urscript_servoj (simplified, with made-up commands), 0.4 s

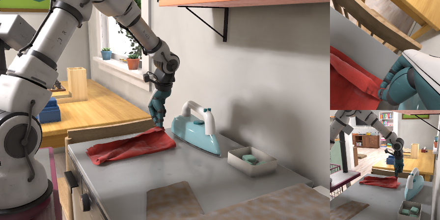R joints -34 31 -8 102 25 44 -87, 746 187 918, 5 -38 -92, -10 92 -38, 0, tips 16 37 123, 17 53 124, 7 45 63, -10 43 55. Camera 358 -849 1288, 35 89 -27, 93 -37 1
servoj([-0.5909, 0.5497, -0.1331, 1.7736, 0.4419, 0.7731, -1.5117])
rq_move(255)
set_thumb([0.016, 0.037, 0.123])
set_index([0.017, 0.053, 0.124])
set_middle([0.007, 0.045, 0.063])
set_ring([-0.010, 0.043, 0.055])

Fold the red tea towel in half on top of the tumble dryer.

servoj([-0.6427, 0.5984, -0.1842, 1.7551, 0.3610, 0.7667, -1.4458])
set_thumb([0.016, 0.042, 0.122])
set_index([0.018, 0.047, 0.122])
set_ring([-0.010, 0.043, 0.056])
